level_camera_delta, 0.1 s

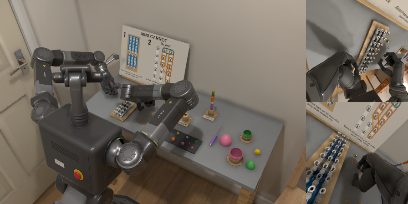R -100 1108 1136, 2 100 3, 68 -4 73, 7, tips 18 31 106, 18 62 108, 7 44 74, -10 41 66, -21 39 60. L -255 1059 1210, 41 5 -91, -10 -99 -10, 0, tips 17 -40 106, 19 -52 107, 6 -44 68, -10 -42 60, -22 -40 55. Base. Camera 1132, -4 69 73, 100 5 0

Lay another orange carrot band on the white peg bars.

R490472504506505509516t498488501i498514501m500500500r500500499l500500499 L500500500t500499500i500501499m500500500r500500500l501500499 B500500500
